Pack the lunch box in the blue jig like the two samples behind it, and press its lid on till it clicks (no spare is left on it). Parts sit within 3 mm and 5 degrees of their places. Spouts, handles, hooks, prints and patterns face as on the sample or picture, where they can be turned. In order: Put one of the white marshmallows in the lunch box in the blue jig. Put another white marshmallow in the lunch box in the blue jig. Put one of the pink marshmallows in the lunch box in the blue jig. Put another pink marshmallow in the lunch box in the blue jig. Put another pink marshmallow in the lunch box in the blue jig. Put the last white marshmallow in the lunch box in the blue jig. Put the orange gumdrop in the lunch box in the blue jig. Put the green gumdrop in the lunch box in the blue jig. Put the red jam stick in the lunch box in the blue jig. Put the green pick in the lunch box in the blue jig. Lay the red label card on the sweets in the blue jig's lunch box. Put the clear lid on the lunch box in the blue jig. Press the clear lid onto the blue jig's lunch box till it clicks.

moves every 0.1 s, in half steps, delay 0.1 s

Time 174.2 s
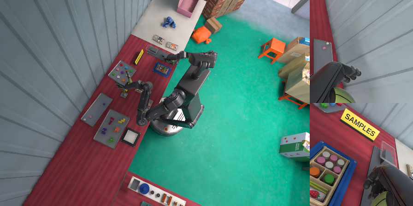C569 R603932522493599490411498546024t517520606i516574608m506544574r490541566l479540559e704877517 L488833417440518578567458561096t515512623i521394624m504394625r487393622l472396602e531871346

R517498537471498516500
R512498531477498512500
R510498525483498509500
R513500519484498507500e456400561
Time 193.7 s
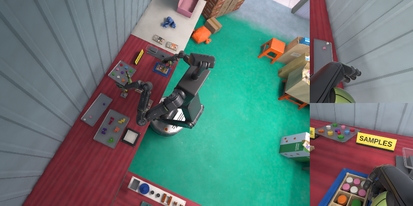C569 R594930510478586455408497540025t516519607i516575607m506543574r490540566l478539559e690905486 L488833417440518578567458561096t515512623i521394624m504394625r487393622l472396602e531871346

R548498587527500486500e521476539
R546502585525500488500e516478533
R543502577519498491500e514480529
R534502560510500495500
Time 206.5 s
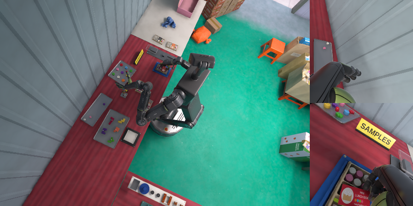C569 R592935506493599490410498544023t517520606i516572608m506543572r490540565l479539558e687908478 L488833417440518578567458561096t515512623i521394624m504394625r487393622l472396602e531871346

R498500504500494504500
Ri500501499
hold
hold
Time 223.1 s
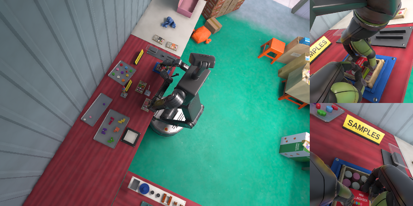C569 R590936505489599492421496561017t517523606i517567608m506543573r490541564l479539558e684909471 L594935482518597517544507411000t532422595i529390621m506460564r490463559l478462554e559906387

R498498500i499506500m500500502r500500502
Ri499505500
R498500500i499504500
L500500500
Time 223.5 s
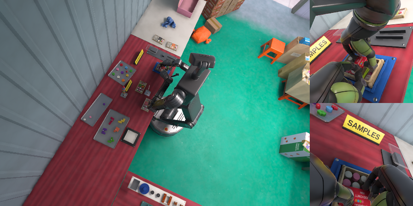C569 R590936505488599492421496561022t517521606i517573608m506543574r490541566l478539559e684910471 L594935482518597516544507411000t532422595i529390621m506460564r490463559l478462554e559906387

hold
hold
hold
Ri500499500r500499500 L498494500502502498500
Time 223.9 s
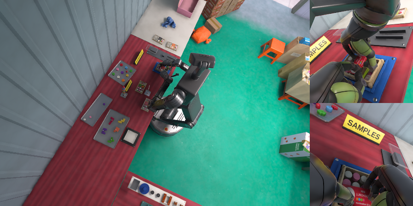C569 R590936505488599492421496561024t517521606i516575608m506543575r490541566l478539559e684910471 L594935482518597516544507411000t532422595i529390621m506460564r490463559l478462554e559906387

L498490500504502494500
R500496498 L498492504507502491500e487494493
R500494498i500499500 L499496508509502489500
R500494496500504498500i500499500e498500500 L498498506
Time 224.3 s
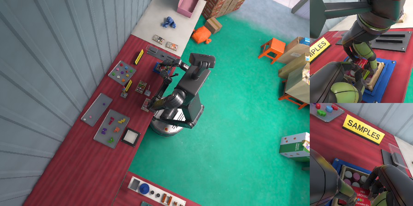C569 R590936505488599492421496561023t517520606i516574608m506543575r490540566l478539559e684910471 L594934483522595520543509410000t532422595i529390621m506460564r490463559l478462554e557906386

R500496494498510498500e496500500
R502498494498512498500i500499500
R502498494498510498500e498502502
hold
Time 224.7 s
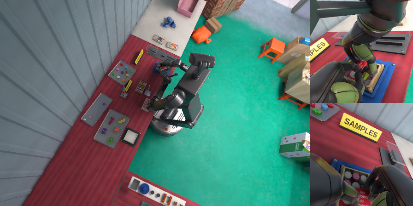C569 R590935504489599491425498566023t517520606i516573608m506543575r490540566l478539559e683910471 L594933484524595521543509410000t532422595i529390621m506460564r490463559l478462554e557905385

hold
hold
R502498498
R504498498
R504500498
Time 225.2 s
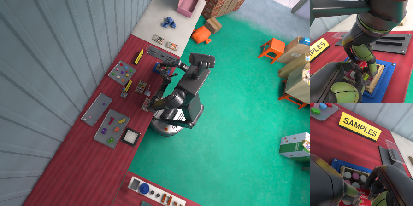C569 R591935504489599491426498567023t517520606i516573608m506543575r490540566l478539559e683910472 L594933484524595521543509410000t532422595i529390621m506460564r490463559l478462554e557905385

R504500498
R504500498
R502500496
R502502498
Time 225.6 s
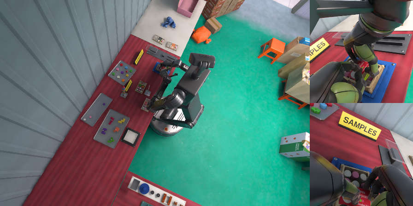C569 R592935504489599491426498567023t517520606i516573608m506543575r490540566l478539559e684909471 L594933484524595521543509410000t532422595i529390621m506460564r490463559l478462554e557905385

R500502498
hold
hold
Ri500501500
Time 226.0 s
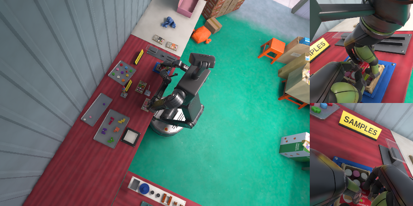C569 R592936504489599491426498567023t517520606i517573608m506543575r490540566l478539559e685909471 L594933484524595521543509410000t532422595i529390621m506460564r490463559l478462554e557905385

hold
hold
L498496496
R500496500 L497492492
R500494500 L495490492
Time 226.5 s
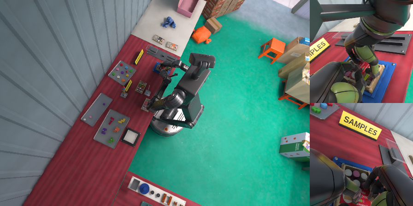C569 R592936504489599491426498567023t517520606i516574608m506543575r490540566l478539559e685909471 L594933484524595521543509410000t532422595i529390621m506460564r490463559l478462554e557905385

R500492498 L495492492
R500492498500496498500
R500492498498492498500
R500494500498490498500
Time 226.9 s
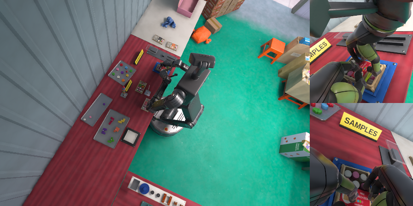C569 R592935504490599491425498566023t517520606i516574608m506543575r490540566l478539559e685909472 L593932482524595521543509410000t532422595i529390621m506460564r490463559l478462554e556905384

R502496498498490498500
hold
hold
hold
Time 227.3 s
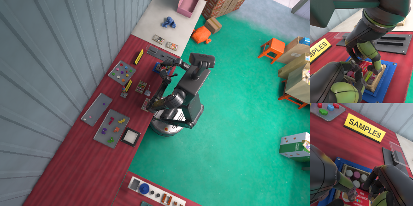C569 R592934504492599489421500562023t517520606i516574608m506543575r490540566l478539559e685909475 L593932482524595521543509410000t532422595i529390621m506460564r490463559l478462554e556905384

L496498498
R498498500500500498500 L488498501
L480500501
R500498498 L474500502
L470502502
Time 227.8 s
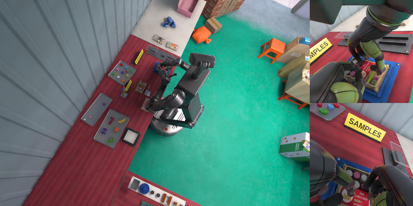C569 R592934504493599489421501562023t517520606i516574608m506543575r490540566l478539559e684909476 L590932483524595521543509410000t532422595i529390621m506460564r490463559l478462554e555904383

R500498498 L470502502
L474506502
L480510501
L488510501
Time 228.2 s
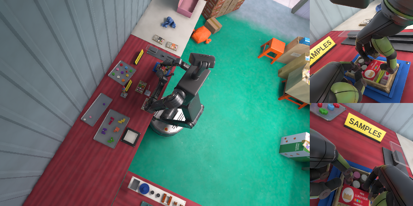C569 R592934504493599489421501562023t517520606i516574608m506543575r490540566l478539559e685909476 L584933483524595521543509410000t532422595i529390621m506460564r490463559l478462554e552903382

L496508500
L500504500
hold
hold
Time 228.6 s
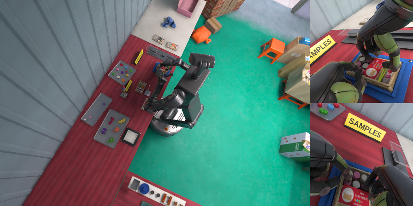C569 R592934504492599489421501562023t517520606i516574608m506543575r490540566l478539559e684909476 L583935484524595521543509410000t532422595i529390621m506460564r490463559l478462554e551903382

L502500498
L504500496
L504500496
L504500496
hold
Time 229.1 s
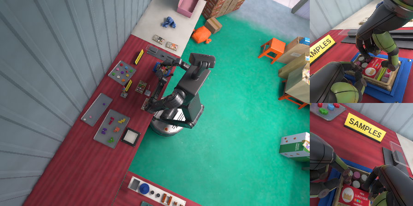C569 R592934504492599489421501562023t517520606i516574608m506543575r490540566l478539559e684909476 L584935483524595521543509410000t532422595i529390621m506460564r490463559l478462554e552903381

L504498496
L504498496
hold
L502500498
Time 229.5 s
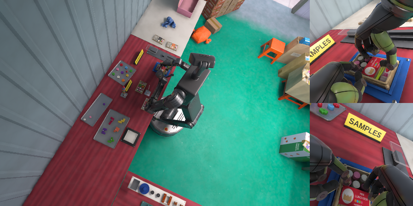C569 R592934504492599489421501562023t517520606i516574608m506543575r490540566l478539559e684909476 L584935483524595521543509410000t532422595i529390621m506460564r490463559l478462554e552903381

hold
hold
hold
hold
